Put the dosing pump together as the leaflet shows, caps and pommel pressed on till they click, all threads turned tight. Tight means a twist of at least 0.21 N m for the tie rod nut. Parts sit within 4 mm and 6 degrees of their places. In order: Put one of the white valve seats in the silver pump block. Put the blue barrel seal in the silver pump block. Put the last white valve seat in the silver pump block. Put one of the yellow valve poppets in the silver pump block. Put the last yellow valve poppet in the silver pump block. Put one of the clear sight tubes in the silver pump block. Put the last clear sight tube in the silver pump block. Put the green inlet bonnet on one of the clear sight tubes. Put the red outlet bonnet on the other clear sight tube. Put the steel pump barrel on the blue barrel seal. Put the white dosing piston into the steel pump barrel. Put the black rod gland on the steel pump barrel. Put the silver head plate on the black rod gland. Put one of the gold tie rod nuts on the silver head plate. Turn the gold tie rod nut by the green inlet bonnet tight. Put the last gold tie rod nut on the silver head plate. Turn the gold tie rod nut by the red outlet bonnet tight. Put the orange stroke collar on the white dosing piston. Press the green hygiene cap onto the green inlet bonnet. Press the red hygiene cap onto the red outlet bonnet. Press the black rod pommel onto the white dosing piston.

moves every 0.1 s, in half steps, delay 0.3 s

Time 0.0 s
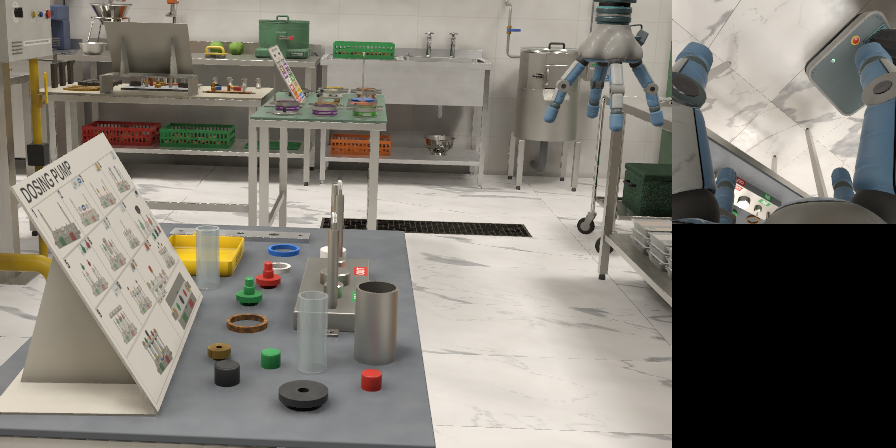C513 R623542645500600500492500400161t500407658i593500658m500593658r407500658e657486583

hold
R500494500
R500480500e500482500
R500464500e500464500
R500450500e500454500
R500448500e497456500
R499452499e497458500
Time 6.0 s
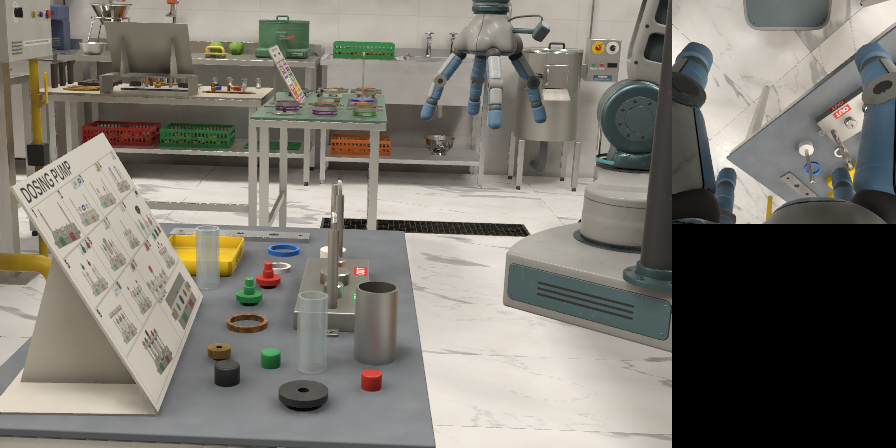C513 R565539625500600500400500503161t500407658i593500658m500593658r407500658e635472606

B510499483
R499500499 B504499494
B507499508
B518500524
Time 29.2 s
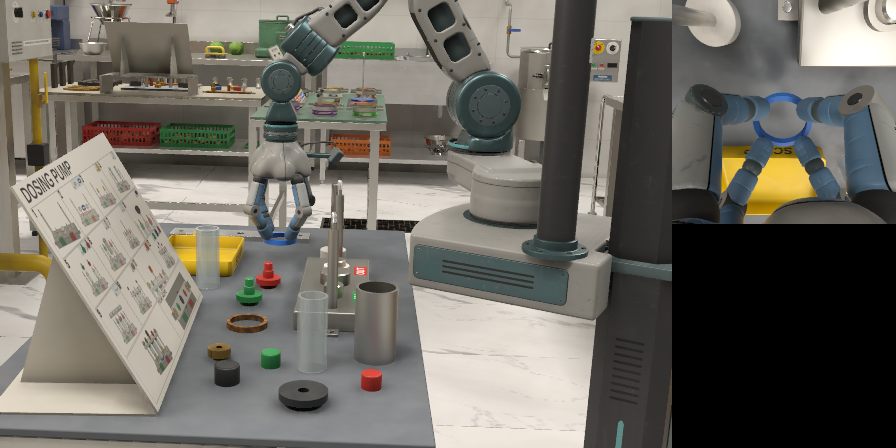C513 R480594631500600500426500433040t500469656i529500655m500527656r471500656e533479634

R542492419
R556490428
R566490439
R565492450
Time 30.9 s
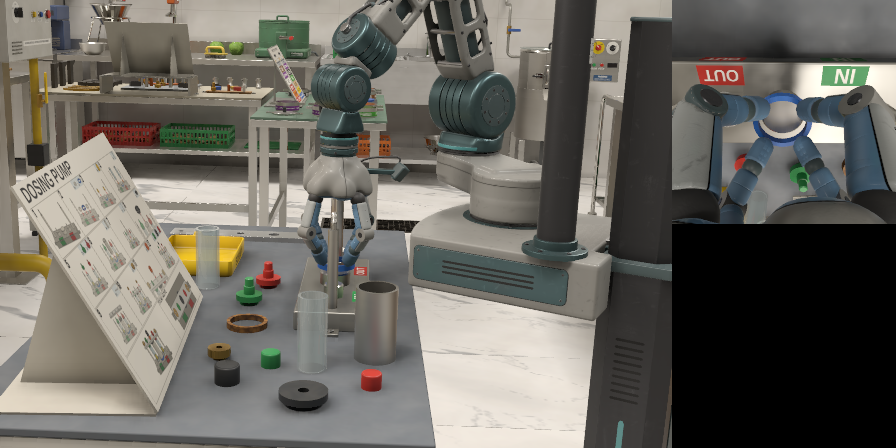C513 R505593594499600500426500433040t500469656i529500655m500527656r471500656e544475623

R500508500
R501510501
R500508500
R500508500
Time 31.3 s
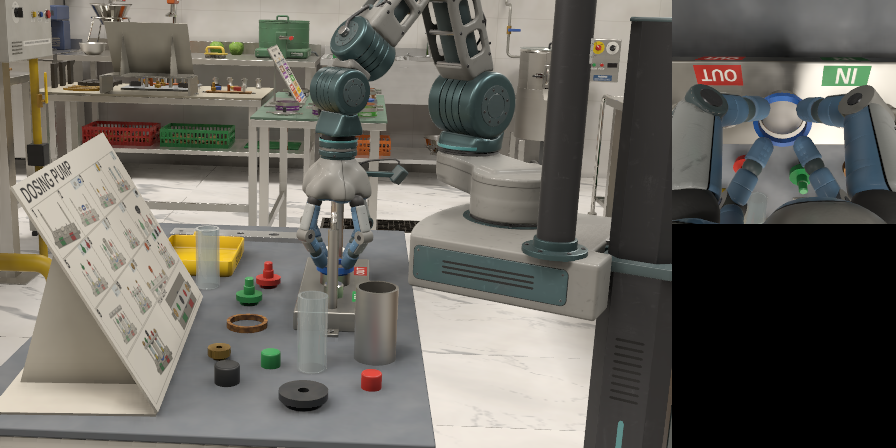C513 R504595594499600500426500433040t500469656i529500655m500527656r471500656e543475623

R500508500
R500506500
hold
hold
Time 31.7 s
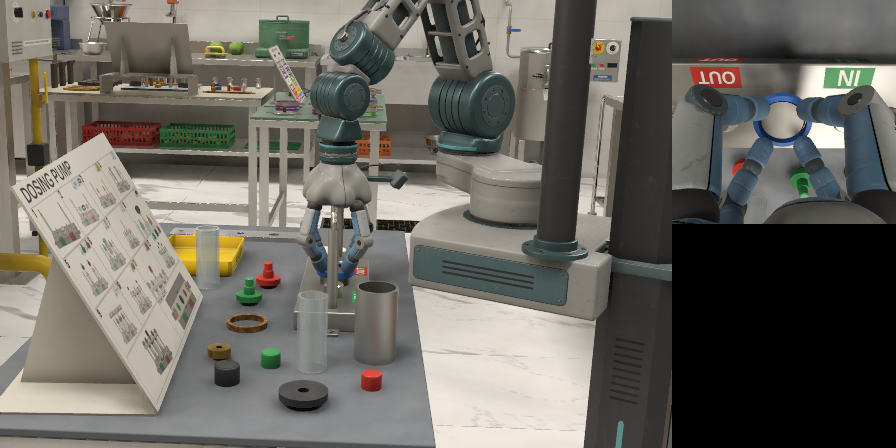C513 R504596594499600500426500433040t500469656i529500655m500527656r471500656e542476622

R500500500
Rt500502499i494500497m500494497r507500497
Rt500494501i505500501m500506501r495500501
Rt500488502i513500502m500515502r487500502
Rt500488502i515500502m500518502r485500502
Rm500513501
Ri505500500m500506500r495500500
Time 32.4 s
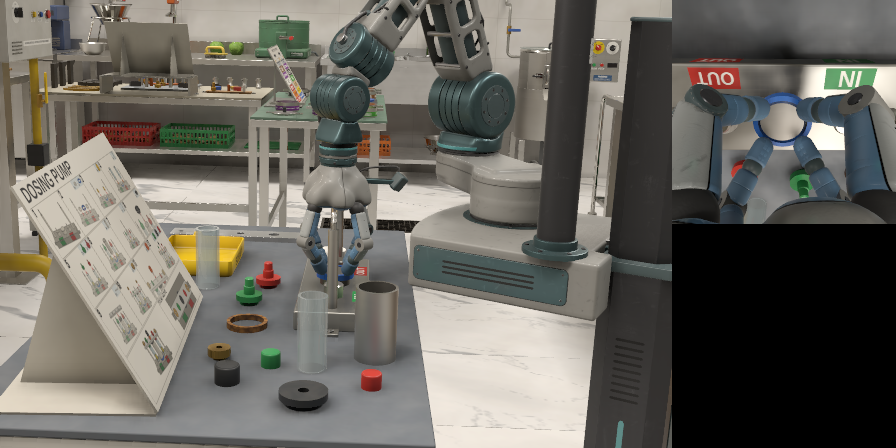C513 R504597594499600500426500433043t500467656i530500655m500528656r470500656e541476622

Rm500501500
R500498500t500505500i496500500m500495500r505500500
R500488500m500495500
R497476503t500505500
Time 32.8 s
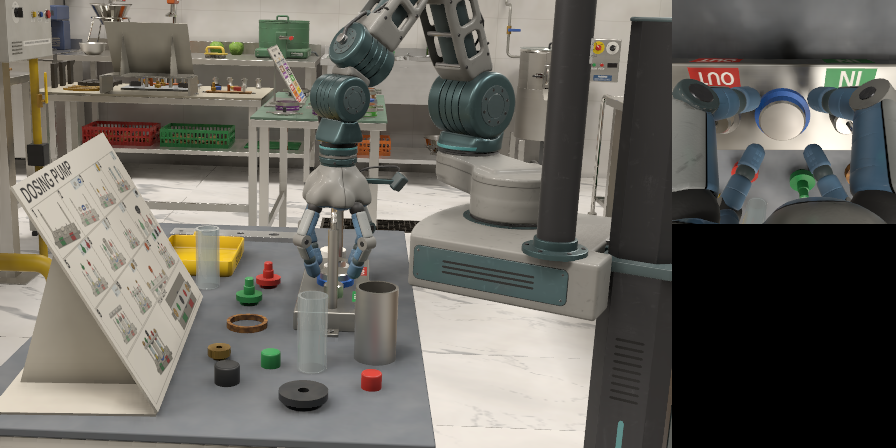C513 R504597594499600500426500433068t500457658i543500657m500544657r457500657e542476622

R483466508500498500500t500504500i496500500m500496500r504500500
R467462514500496500500t500501500i499500500m500499500r501500500
R444464522500494500500t500504499i494500499m500494499r507500499
R424468530500494500500t500501500i498500500m500498500r501500500
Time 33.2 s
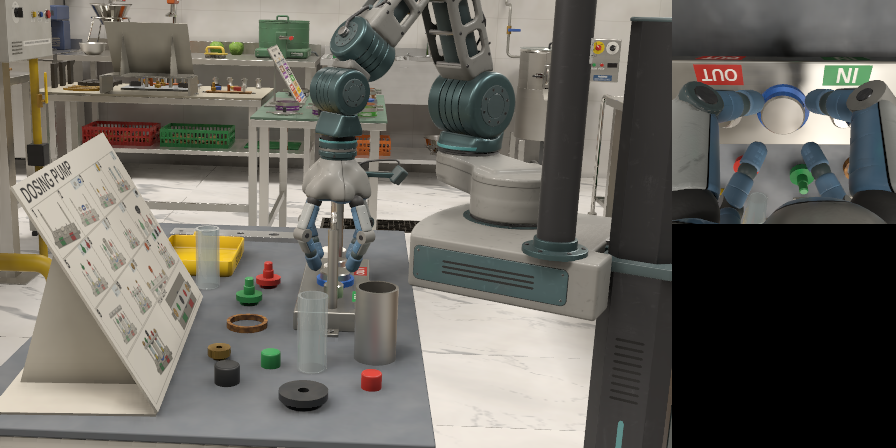C513 R503592595499600500426500433057t500462658i539500657m500539657r462500657e544475624

R412470535501492499500t500504499i495500499m500494499r506500499
R407468538501492499500t500499501i500500501m500501501r498500501
R405468539500492500500
R404468541500490500500
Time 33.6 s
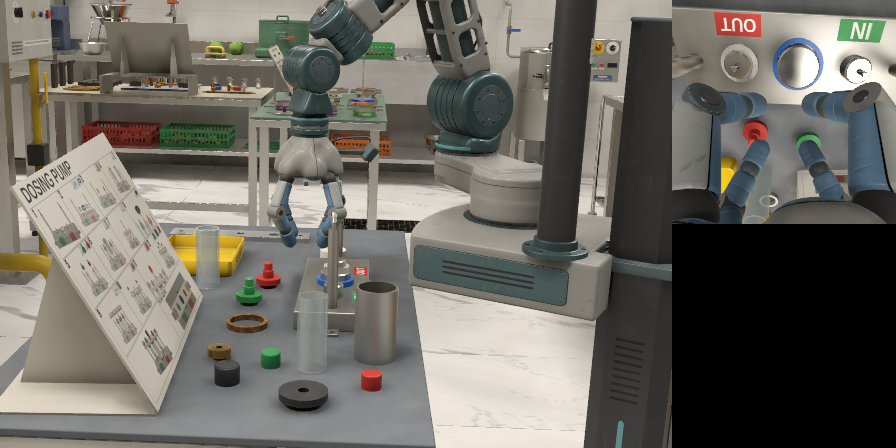C513 R488585601500600500430500429051t500465657i536500657m500535657r466500657e539475626

R405468539501490501500t500499500m500501500r499500500e449522504
R405468539501492501500e450524505
R405468539500492503500
R404470538501492501500
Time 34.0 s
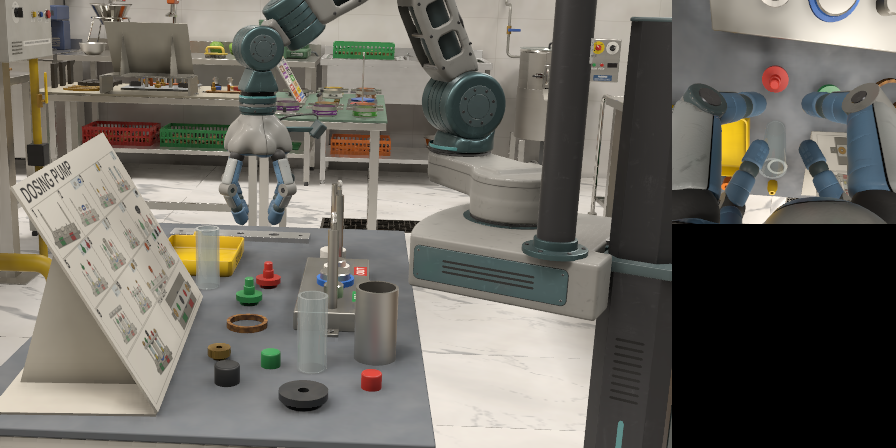C513 R468578609501600500435500424053t500464658i536500658m500536658r464500658e528479627

R401478532501490501500
R403492525500490500500
R414526504500492500500
R428560482501494501500
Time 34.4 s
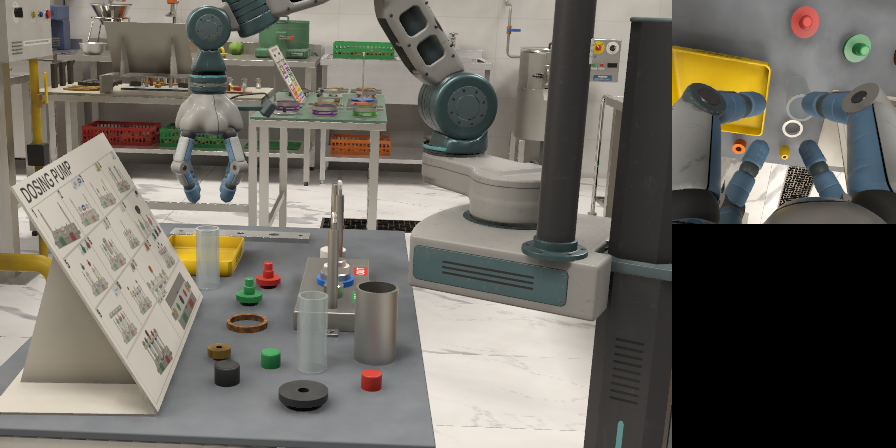C513 R447572617501600500440500420053t500464658i536500658m500536657r464500657e515484628

R447578470501494504500
R463580469500496503500
R481568468
R491552464
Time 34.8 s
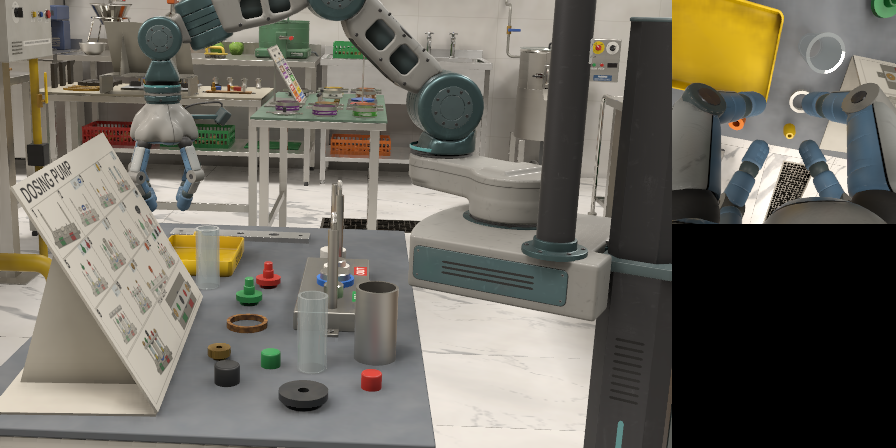C513 R431582615501600500445500417053t500464658i536500658m500536657r464500657e499494624

R500534467
R499522476
R500512486
hold
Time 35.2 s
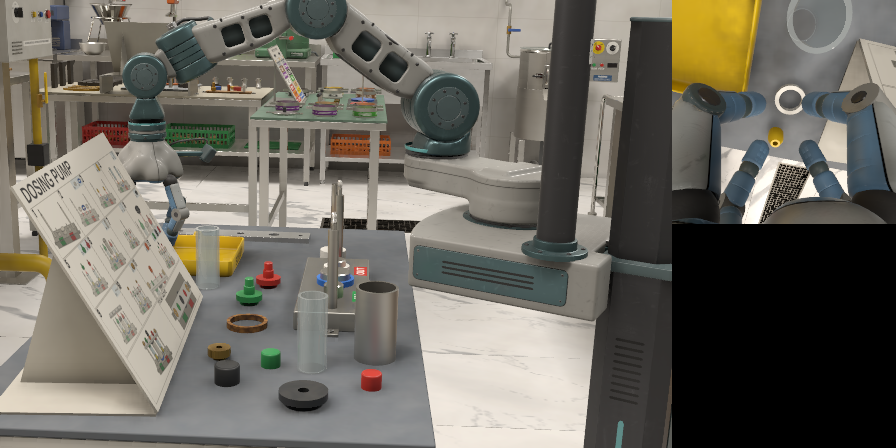C513 R429593609501600500445500416053t500464658i536500658m500536657r464500657e494499620

hold
hold
R501510504
R503520506501498501500e501514504
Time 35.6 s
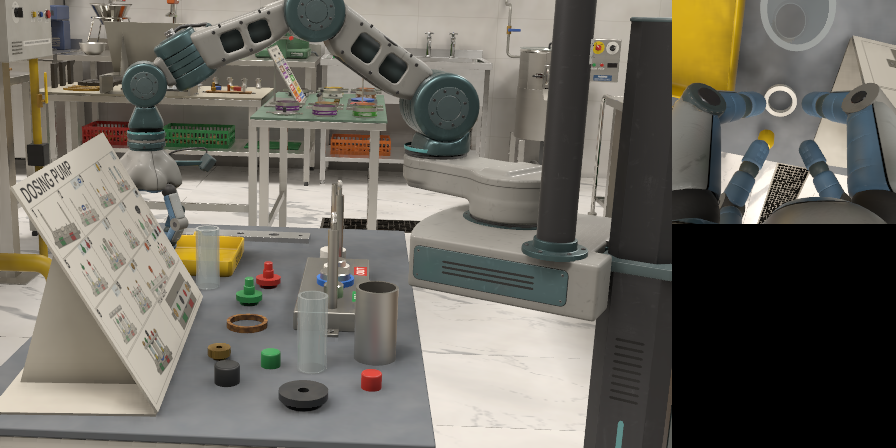C513 R429595607500600500445500416053t500464658i536500658m500536657r464500657e493500619

R501532507
R501540504
R501544501
R500540500
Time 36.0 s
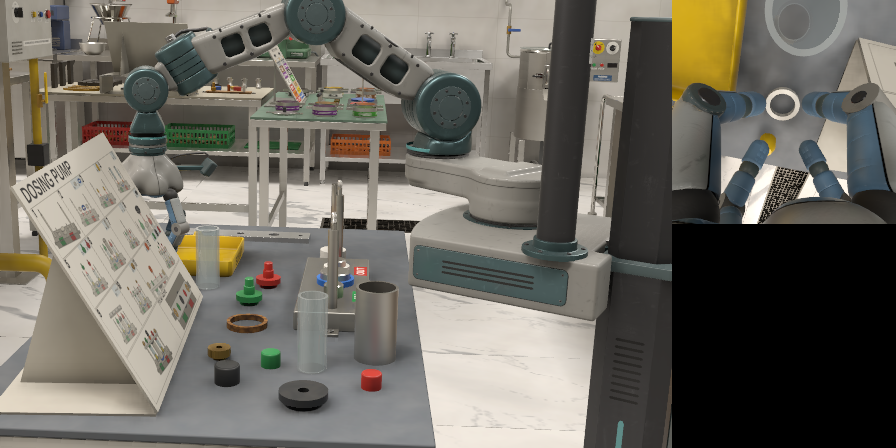C513 R429597608500600500446500416053t500464658i536500658m500536657r464500657e493501619

R501530501
R500520500
R500510500
hold
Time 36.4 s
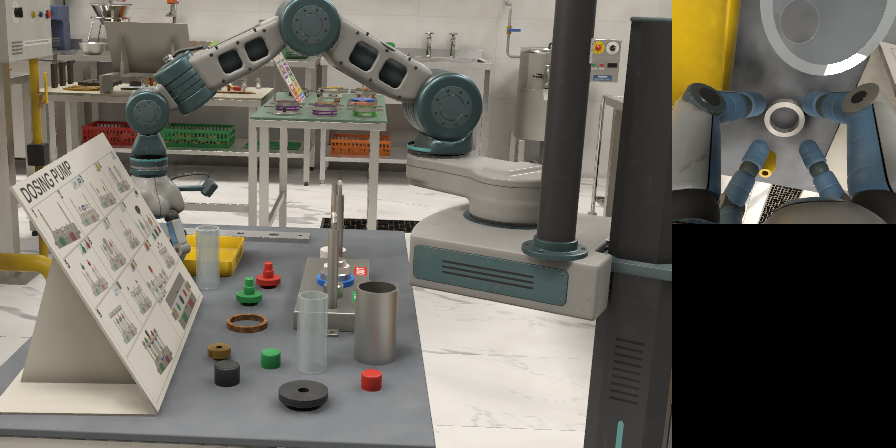C513 R429607608500600500446500416053t500464658i536500658m500536657r464500657e491506619

hold
Rt500506500i495500500m500495500r505500500
hold
Ri495500500r505500500
Rt500506500i495500500m500495500r505500500
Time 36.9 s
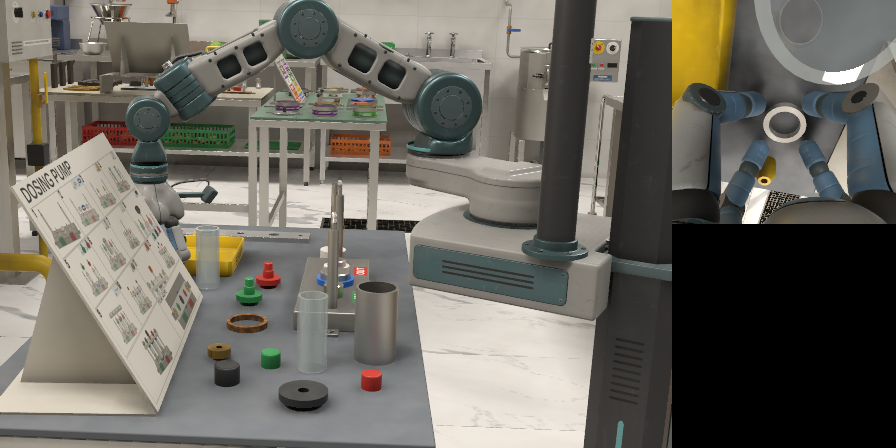C513 R429608608500600500446500416052t500465658i535500658m500535657r465500657e490507619

Rt500506500i495500500m500495500r505500500
Rt500506500i495500500m500495500r505500500
Rt500501500i494500500m500499500r505500500
Rt500502499i498500499m500498499r501500499
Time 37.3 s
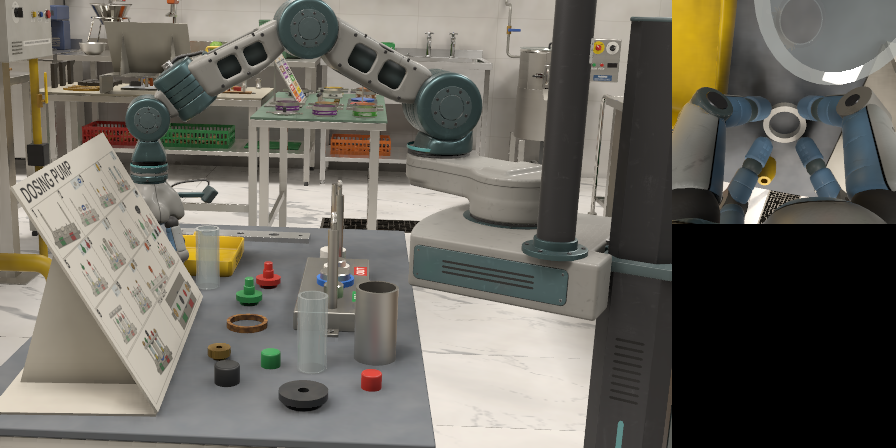C513 R429608608500600500446500416038t500472658i529500658m500529657r471500657e490506619

Rt500507497i492500496m500491496r508500496
Ri491500496
Rm500492497r507500497
Rr504500499
Rt500502499i496500499m500496499r504500499
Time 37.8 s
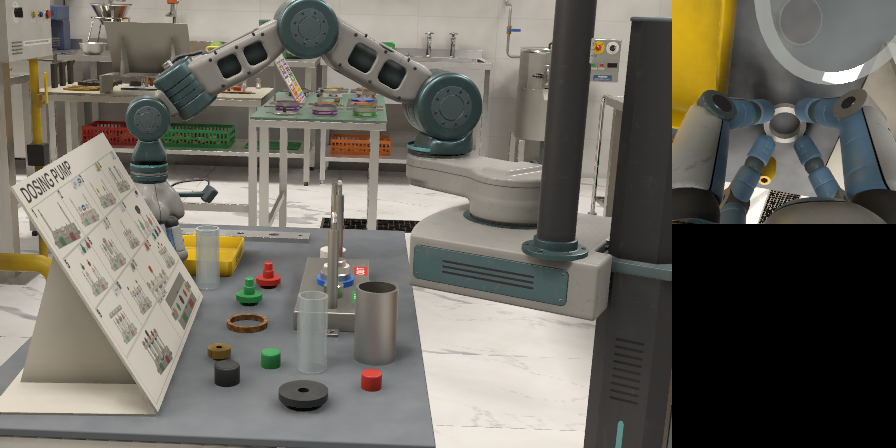C513 R429608608500600500446500416029t500477657i525500656m500525656r477500656e491506619

Rt500502499i495500498m500495498r505500498
Rt500503499i494500498m500494498r506500498
Rt500504499i493500497m500492497r507500497
Rt500505498i492500496m500491496r508500496
Ri490500496m500490496r510500496
Rt500506497i489500495m500489495r511500495
Rt500507496i488500494m500488494r512500494
Ri487500494m500487494
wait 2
R500494500
R501480501
R500460500
R500444500
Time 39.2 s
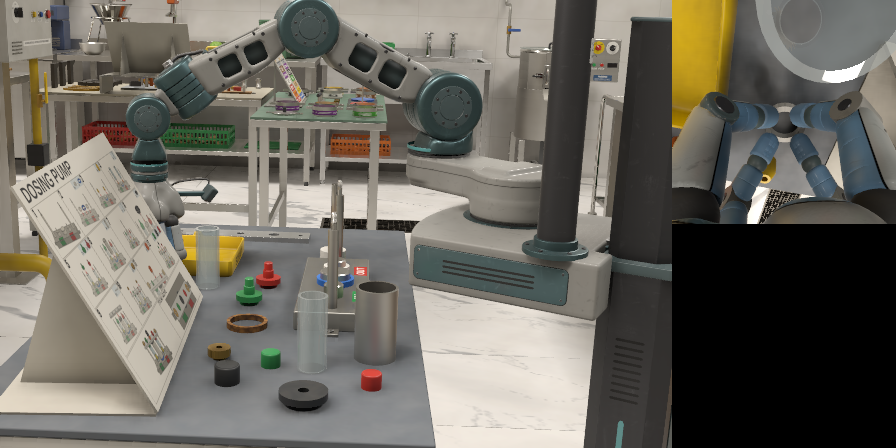C513 R429607608500600500446500416023t500480655i521500655m500522655r479500655e491506619

R503428500
R508418503
R525414509500502500500
R543418517500506500500
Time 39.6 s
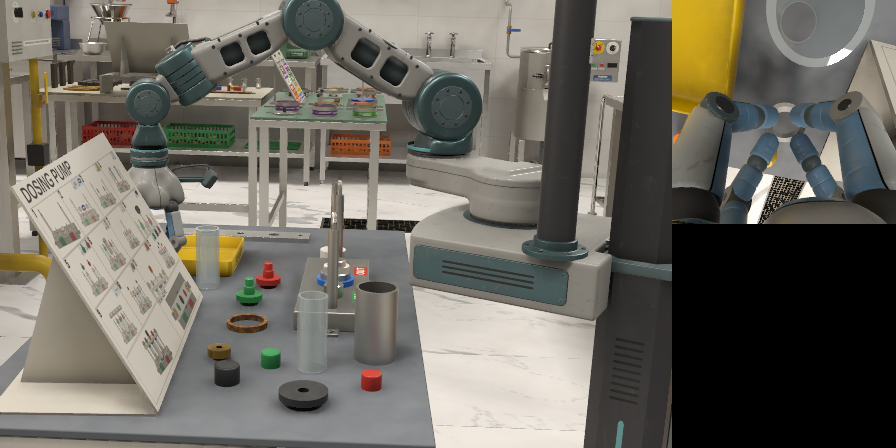C513 R429600608500600500446500416023t500480655i521500655m500522655r479500655e493502620

R565430516500508500500
R580444507500508497500
R588466486500508497500
R590486465499508499500
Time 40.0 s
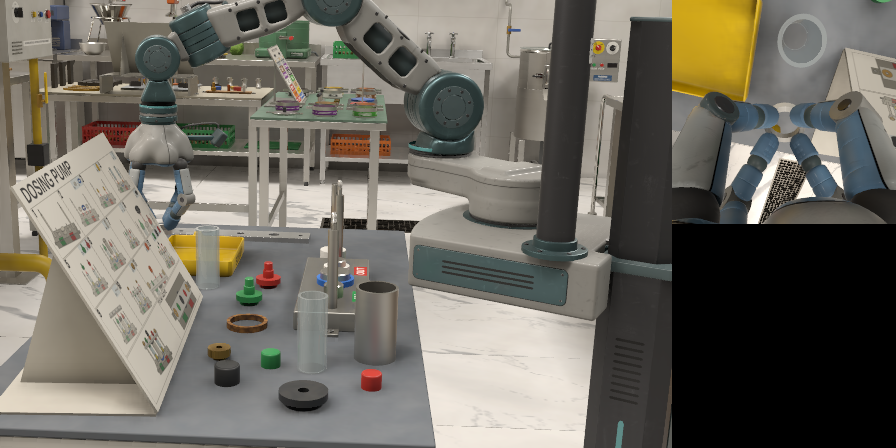C513 R436580611499600500443499418023t500480655i521500655m500522655r479500655e506489623

R591498454499508499500
R589500449500508497500e562480496
R589500449501510499500
R589500449500510500500
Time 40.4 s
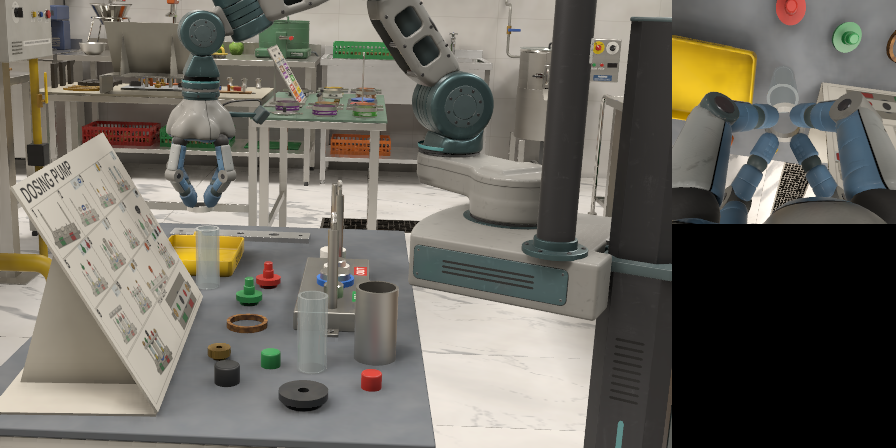C513 R452574608499600500439499421023t500480655i521500655m500522655r479500655e518482624

R588502448499508499500
R587502449500508497500
R588500451500508497500
R589502449499508499500
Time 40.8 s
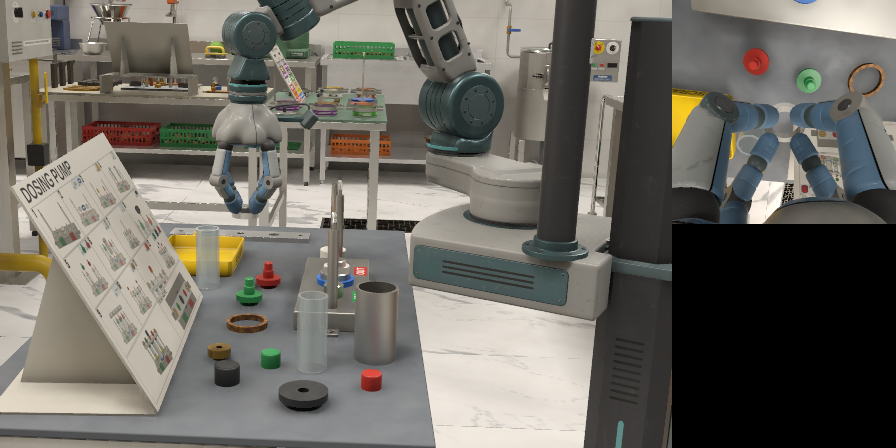C513 R473574596498600501433499425023t500480655i521500655m500522655r479500655e534476623

R587510449499508499500
R579522453499508499500
R561544465500506497500
R540562479499504499500
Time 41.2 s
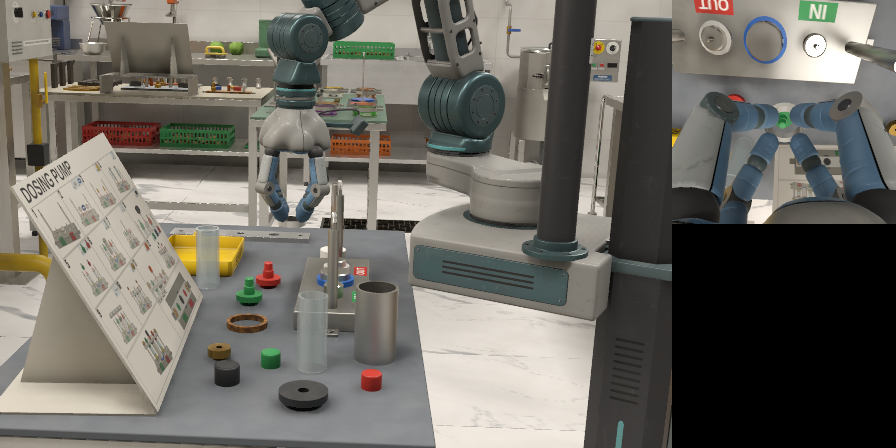C513 R492575585498600501429499430023t500480655i521500655m500522655r479500655e543473623

R520564489499502499500
R507554496
R501540499
R500528500
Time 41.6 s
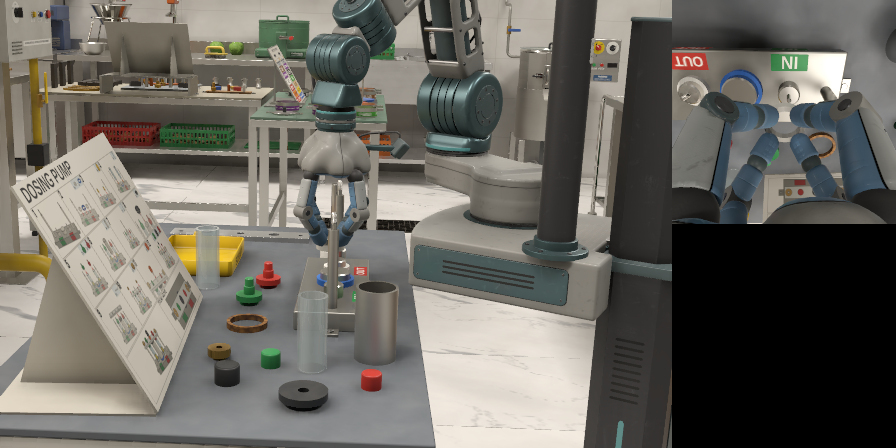C513 R504585579499600501426500433023t500480655i521500655m500522655r479500655e542475618

R500514500
hold
hold
R500500500
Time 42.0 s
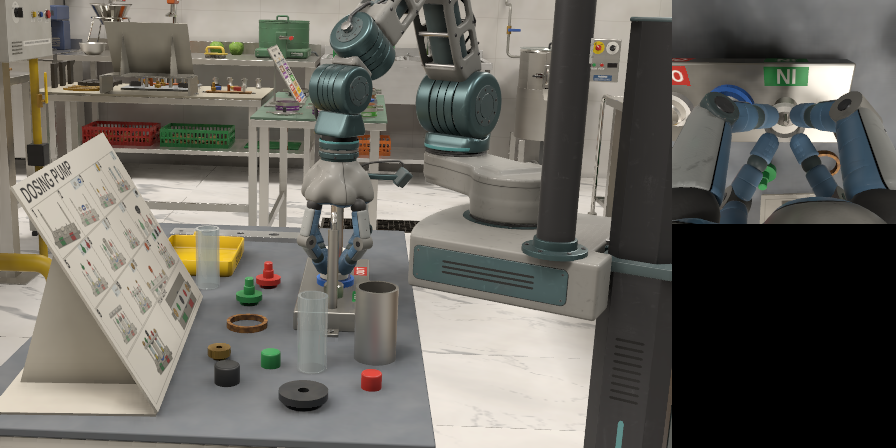C513 R504593578499600501426500433023t500480655i521500655m500522655r479500655e539476615

R500502500
R499506499
R499508499
R500508500
R500508500
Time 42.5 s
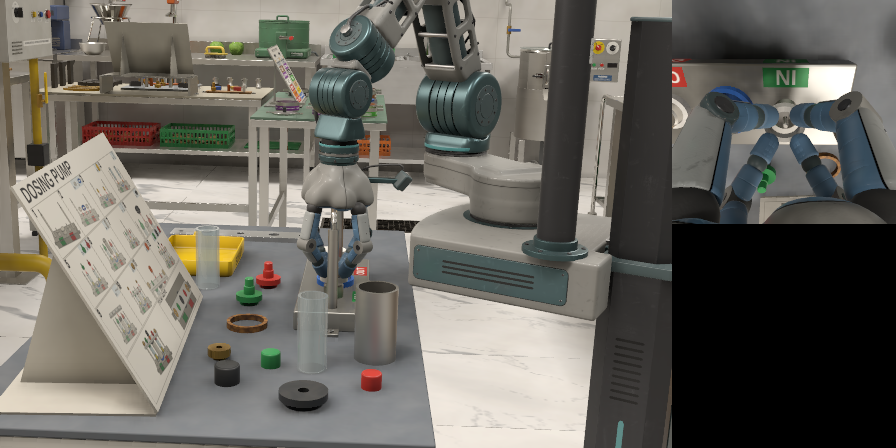C513 R504594578499600501426500433023t500480655i521500655m500522655r479500655e538477615

R500508500
R500508500
R500508500e503508497
R500506500
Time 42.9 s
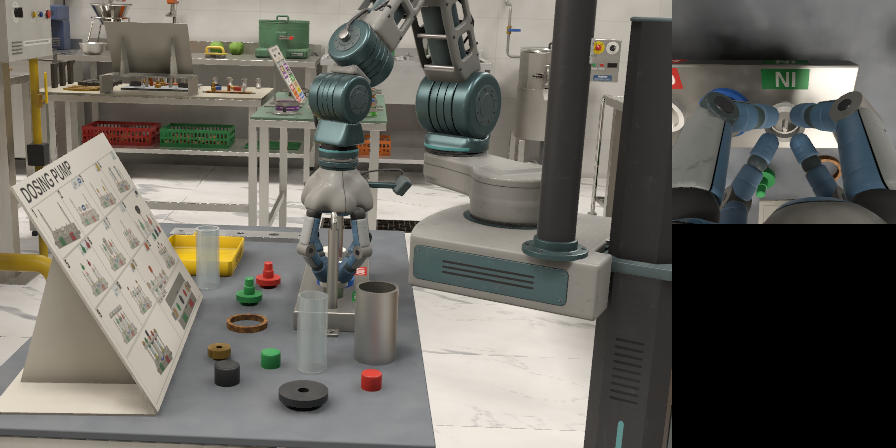C513 R504596578499600501426500433023t500480655i521500655m500522655r479500655e537477614

hold
hold
Rt500507497i488500494
Rt500502499i494500497m500493497r506500497
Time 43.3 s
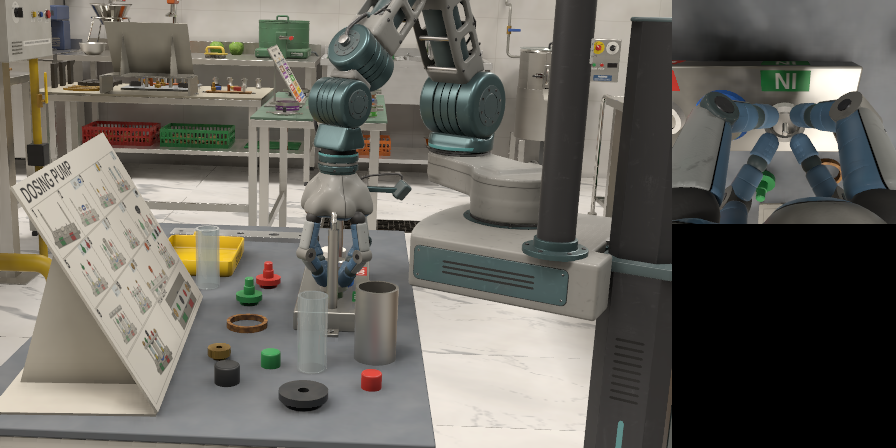C513 R504597578499600501426500433023t500480655i521500655m500522655r479500655e537478613

Rt500492501i505500500m500504500r495500500
Rt500486502i513500502m500512502r487500502
Rt500485503i515500503m500514503r485500503
Ri511500502m500511502r489500502
Rt500497501m500505501
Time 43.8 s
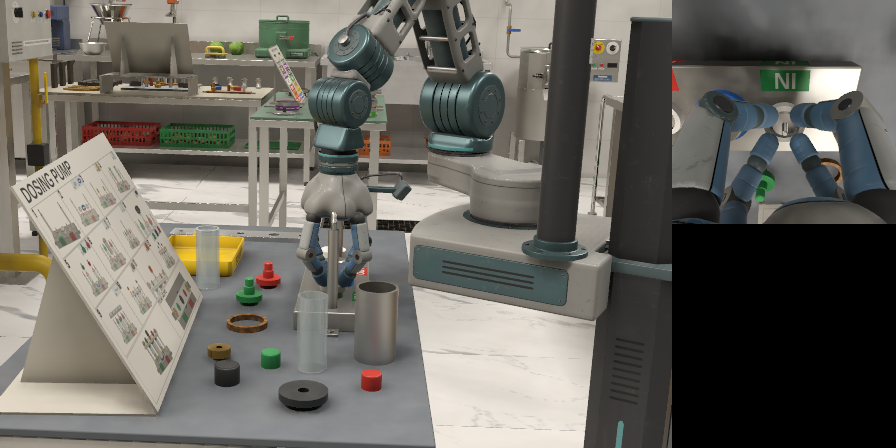C513 R504597578499600501426500433032t500474656i525500655m500525655r476500655e537478613

hold
Rt500506500i495500500m500495500r505500500
R500488500r505500500
R500474500t500506500i495500500m500495500
R500456500t500505500i495500500m500495500r505500500
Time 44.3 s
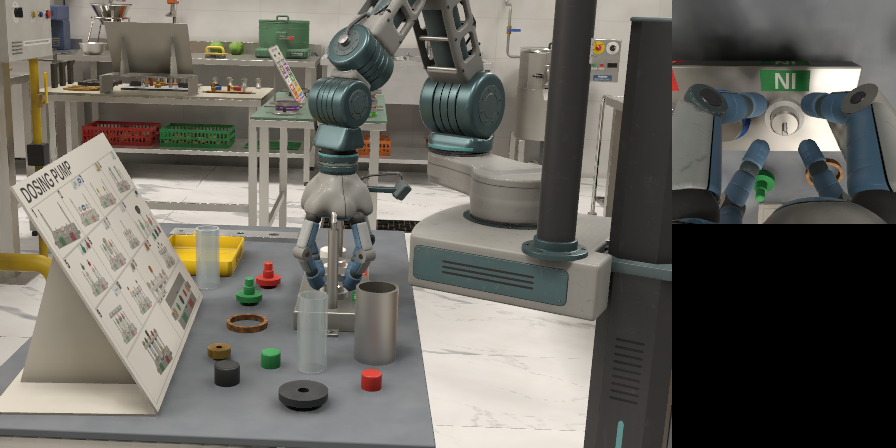C513 R504597578499600500426500433051t500465658i535500658m500535658r465500657e537478613

R499442501t500503499i497500499m500497499r502500499
R489426505t500506497i491500497m500491497r509500497
R476416512t500502499i497500499m500497499r503500499
R453418520501500501500t500505499i493500498m500493498r507500498
